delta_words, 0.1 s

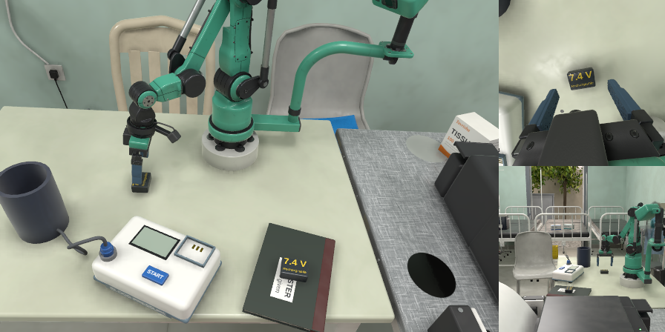R -197 555 601, -14 99 -1, -3 0 100, 76. Camera 1377, 5 67 74, 100 -7 0

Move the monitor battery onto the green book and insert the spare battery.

R left 1 down 5
